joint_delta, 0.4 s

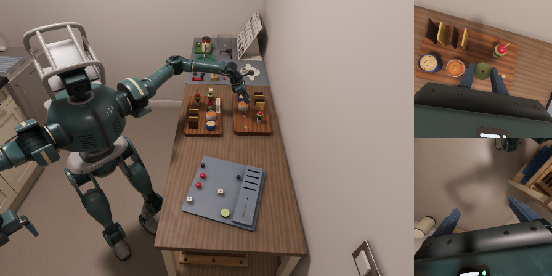R joints 145 87 -122 115 102 -109 29, 333 -417 233, 0 0 -100, 0 100 0, 110. L joints 87 111 -86 80 -96 62 14, 278 770 153, 36 35 -86, 69 -73 0, 35. Torso joints 394. Base. Camera 976 -233 1011, -51 50 -70, 70 72 0

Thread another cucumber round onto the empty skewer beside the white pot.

L486500435504512425512498 B500500500
